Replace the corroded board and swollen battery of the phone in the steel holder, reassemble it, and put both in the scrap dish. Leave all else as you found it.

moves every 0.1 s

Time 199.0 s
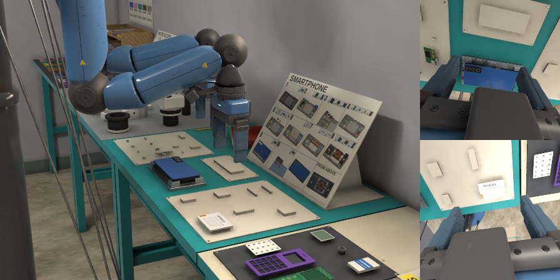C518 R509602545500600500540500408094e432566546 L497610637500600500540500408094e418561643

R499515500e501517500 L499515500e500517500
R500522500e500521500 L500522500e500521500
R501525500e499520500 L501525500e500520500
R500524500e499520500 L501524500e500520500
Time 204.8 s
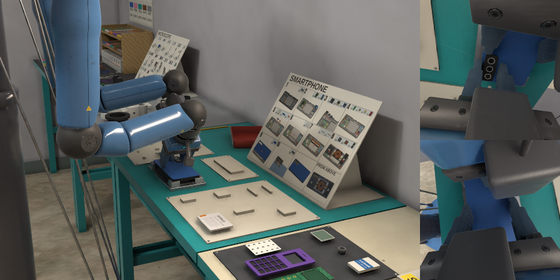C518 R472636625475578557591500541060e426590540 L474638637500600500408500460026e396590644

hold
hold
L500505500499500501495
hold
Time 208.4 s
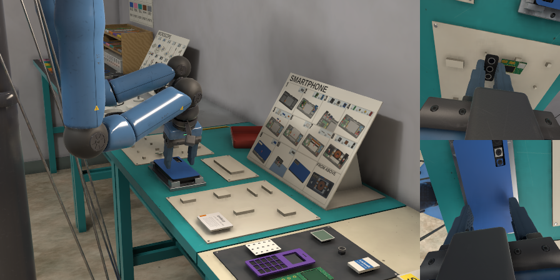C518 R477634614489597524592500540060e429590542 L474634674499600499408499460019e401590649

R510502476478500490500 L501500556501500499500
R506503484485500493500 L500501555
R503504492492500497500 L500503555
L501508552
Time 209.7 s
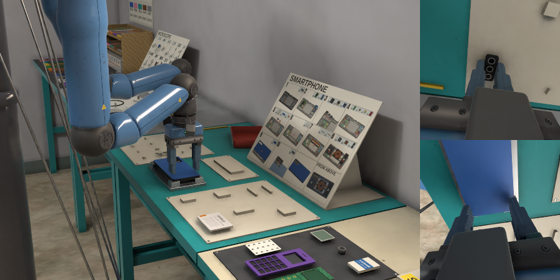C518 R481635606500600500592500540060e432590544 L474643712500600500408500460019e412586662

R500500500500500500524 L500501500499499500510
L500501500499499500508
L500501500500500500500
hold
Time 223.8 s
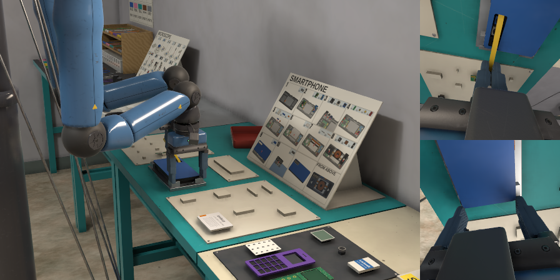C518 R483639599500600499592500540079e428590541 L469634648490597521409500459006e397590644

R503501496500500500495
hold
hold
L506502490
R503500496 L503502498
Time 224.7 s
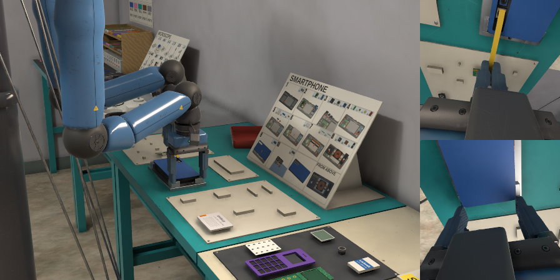C518 R483639599499600501592500540079e429590541 L467631655494599516408500460006e393590644

R503491495 L488490527
R502489496 L488493527
R501492497 L490497522
L493499515
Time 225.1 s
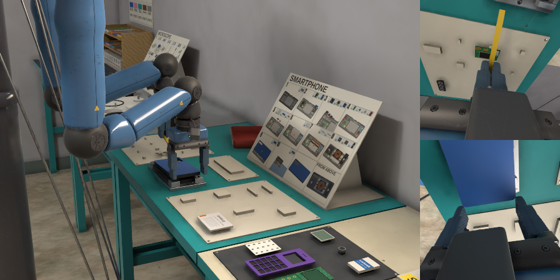C518 R484635598500600499592500540079e429590541 L462628665493599516408500460006e389590645

R500499501
hold
L500500500
hold
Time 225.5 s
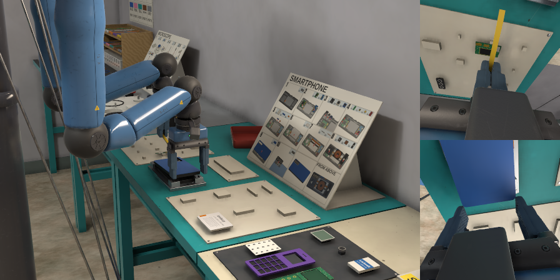C518 R484635598500600499591500540079e429590542 L461628667493598516408500460006e389590645

hold
hold
hold
R499499502
R499499503
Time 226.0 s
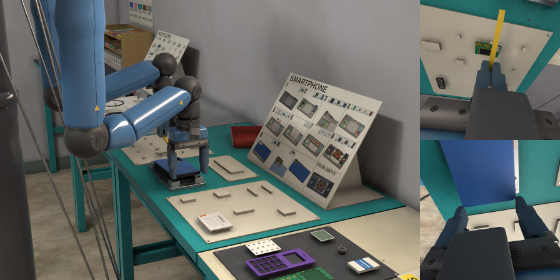C518 R484635598500600499592500540079e429590542 L461628667493598516408500460006e389590645

hold
hold
R500502500
R500505500
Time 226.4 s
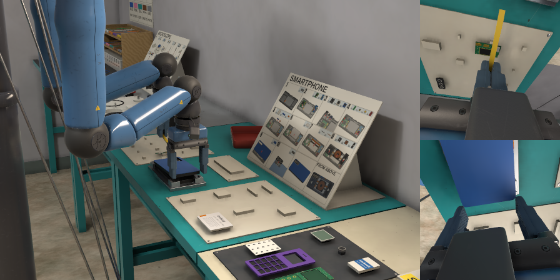C518 R484636599500600499591500541079e429590542 L461628667493598516408500460006e389590645

R500506500
R500505500
R500504500
R500503500
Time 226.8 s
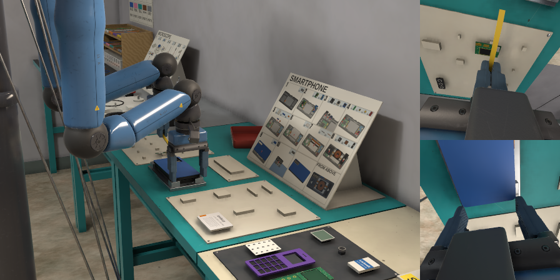C518 R484638599500600500591500540079e429590541 L461628667493598516408500460006e389590645

R500503500
R500504500
R500505500
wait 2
R500502500
R500499500
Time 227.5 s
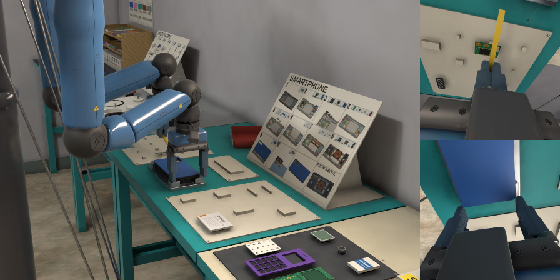C518 R484638599501600500591499540079e429590541 L461628667493598516408500460006e389590645

R499499501
R499499502
R499501502
R499502502
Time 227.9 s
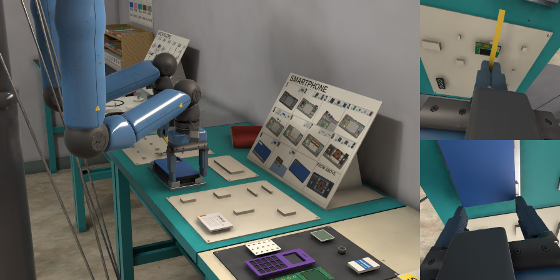C518 R484638599500600499592500540079e429590542 L461628667493598516408500460006e389590645

R499503502
R499504501
R499504501
R500501502
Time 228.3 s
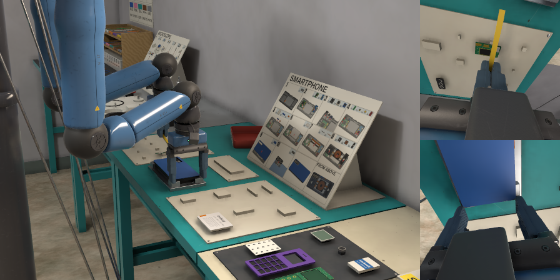C518 R483639599500600499592500540079e429590541 L461628667493598516408500460006e389590645

R500501502
hold
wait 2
R500500501500500500500
hold
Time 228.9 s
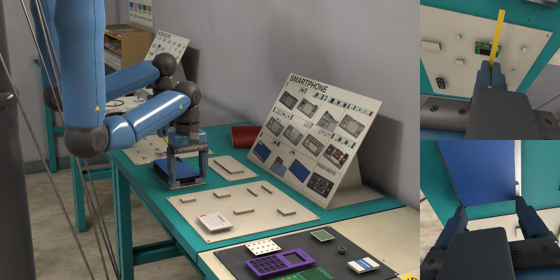C518 R484639599500600499592500540079e429590542 L461628667493598516408500460006e389590645

hold
hold
R500500500
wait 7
R500500500500500500510
R500500500500500500506
hold
hold
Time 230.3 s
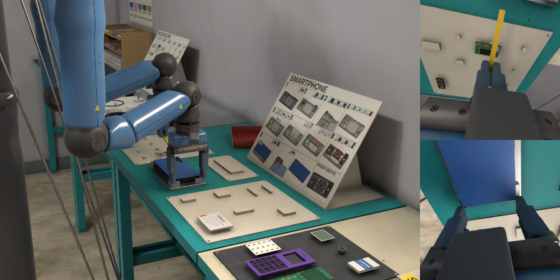C518 R484639599500600499592500540087e429590542 L461628667493598516408500460006e389590645

hold
hold
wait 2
R499499500501500500500
hold
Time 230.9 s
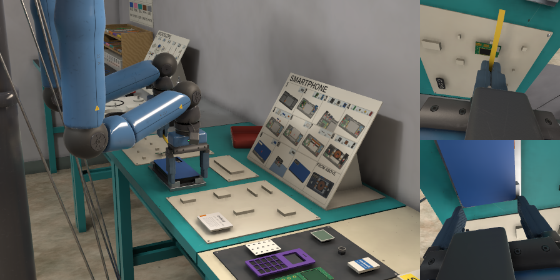C518 R483639599500600500592500540085e429590541 L461628667493598516408500460006e389590645

R500500500
hold
hold
R500496501 L503503494
R499493502 L506506487499500500500
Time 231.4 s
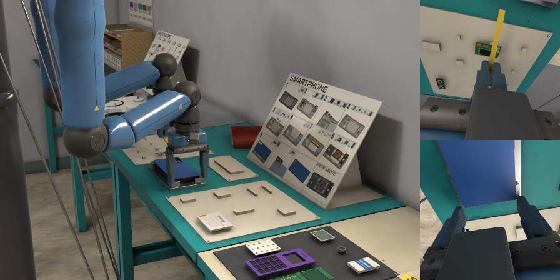C518 R483639599500600500592500540085e429590541 L461629667493598516408500460006e389590645

R497492507 L510506476498500499500
R494493513 L513505468497500499500
R491496519 L511505473
R490499522 L507506483498500499500
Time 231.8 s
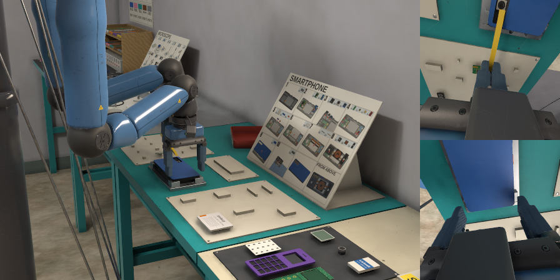C518 R481635604501600500592500540085e431590543 L466632655494599514408500460006e392590645

R492500520 L503503493
R494500514
R496500507 L500500500
R499500502
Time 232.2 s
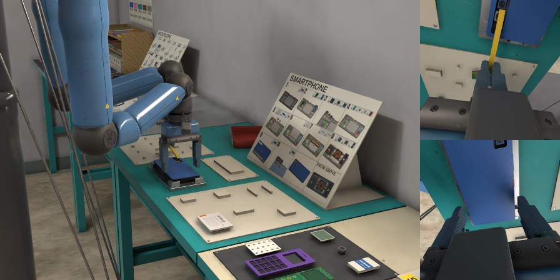C518 R478635611501600500592500540085e433590546 L467633653495599512408500460006e392590645

hold
hold
hold
hold
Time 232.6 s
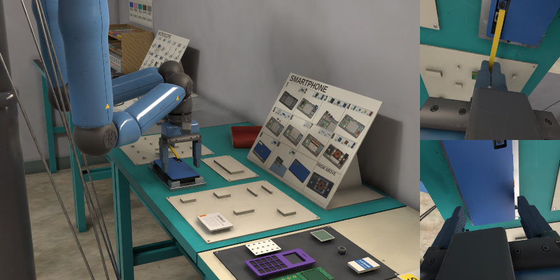C518 R478636611500600500592500540085e433590546 L467633653495599512408500460006e392590645

R500505501 L500503500
R500509501 L500505499501501501500
R500508500 L500506499
R500505500 L501505499
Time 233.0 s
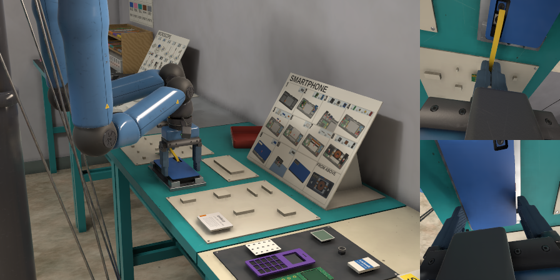C518 R478639611500600500592500540085e433590546 L468635652494599513408500461006e392590645

L501503499
L500501499
L500501499
R500500500
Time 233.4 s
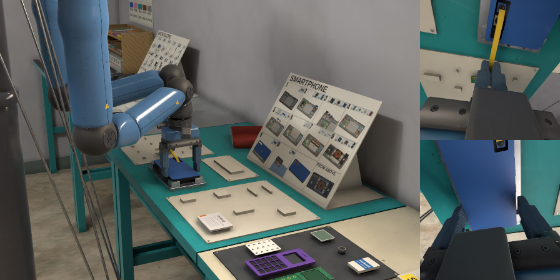C518 R478639611500600500592500540085e433590546 L468635652494599513408500461006e392590645

hold
hold
L501501497
L503501493500500500500
L503501493
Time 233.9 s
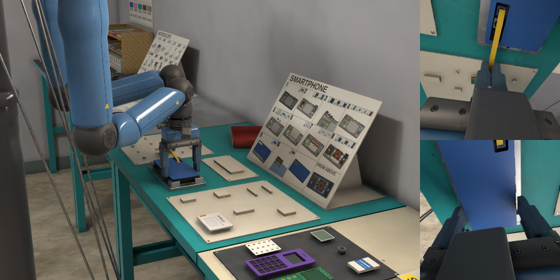C518 R478639611500600500592500540085e433590546 L468635651494599513408500461006e393590645

L502501495501500499500
L501500497502501495500
L500500499504502490500
L499500500506502487500
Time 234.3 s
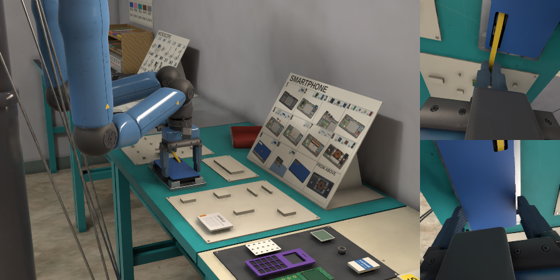C518 R478639611500600500592500540085e433590546 L469636649502599516408508462006e389590645

L499500500505502487500
L500500500503502492500
hold
hold
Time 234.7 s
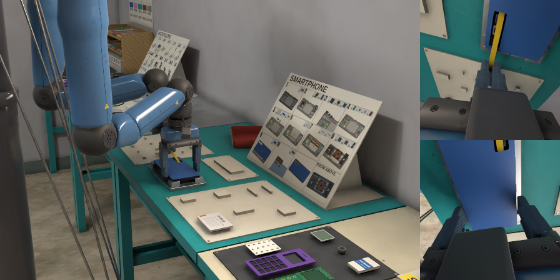C518 R478639611500600500592500540085e433590546 L469635649515597521409522465006e381590646

hold
hold
hold
hold
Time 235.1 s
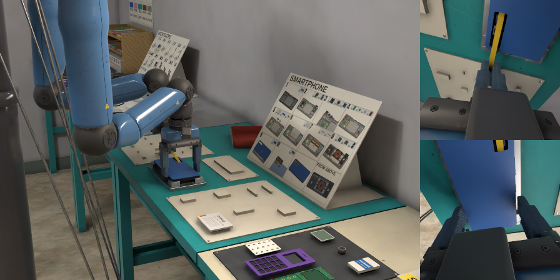C518 R478639611500600500592500540085e433590546 L469636649515597521409522465006e381590646

hold
L501500500502501495500
L501499500505502489500
L499499500506502487500
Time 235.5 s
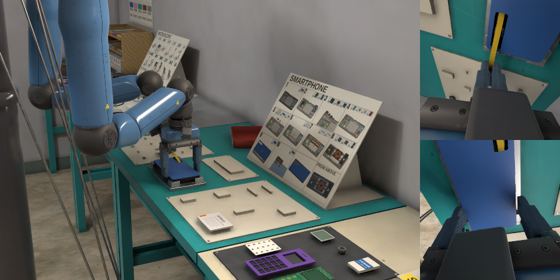C518 R478639611500600500592500540085e433590546 L469635649525593525411533468006e377590647

L499499500505502488500
L500500500503502492500
hold
hold
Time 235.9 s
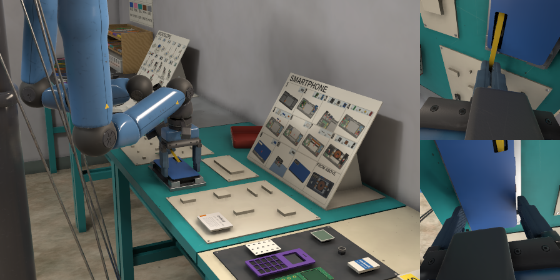C518 R478639611500600500592500540085e433590546 L469635649535590528414542471006e371588649

hold
hold
L500499500499499503500
L500498500497498507500
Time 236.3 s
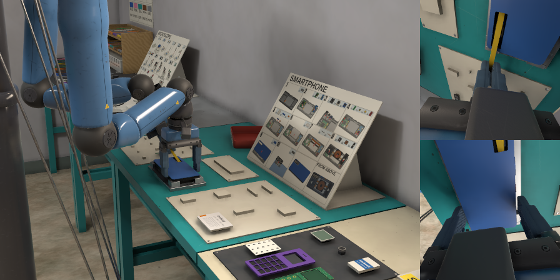C518 R478639611500600500592500540085e433590546 L469635649531591527413539470006e372589648

L501499499496498511500
L501499498494497514500
L501499497493497515500
L501499497494497515500
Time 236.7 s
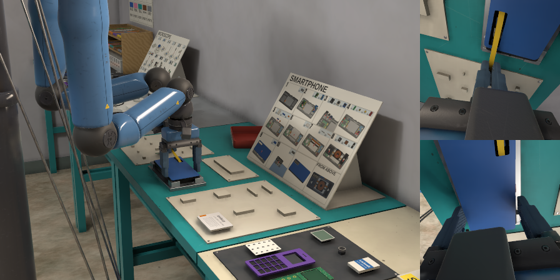C518 R478639611500600500592500540085e433590546 L469635648511598519408517464006e383590646

L501499498494497515500
L501499498494498514500
L501499498497499508500
L500499499499499503500
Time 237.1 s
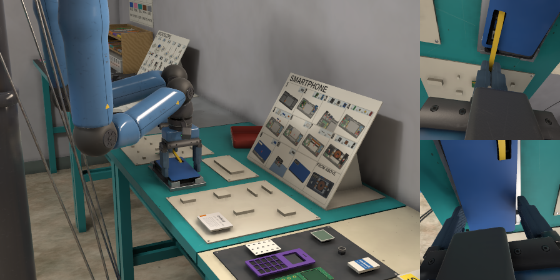C518 R478639611500600500592500540085e433590546 L470635648494599513408500461006e394590644

hold
hold
hold
hold
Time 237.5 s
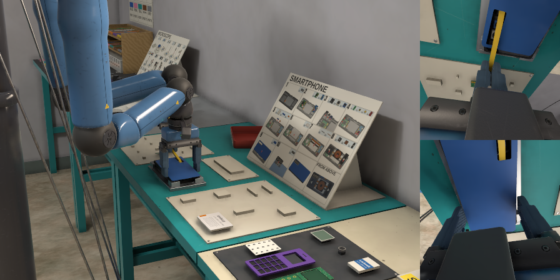C518 R478639611500600500592500540085e433590546 L470634647494599513408500460006e395590644

R501500496 L501500500
R502500491 L501500499
R504500489 L501500497
R504500490 L501499497
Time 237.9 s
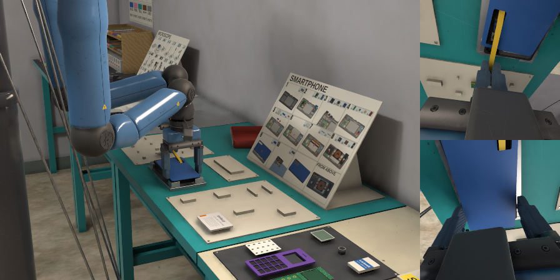C518 R480639608500600500592500540085e432590544 L470635647494599513408500460006e395590644

R503500491 L501499497
R503500493 L501500497
R503499493 L501500497
R504499492 L501500497
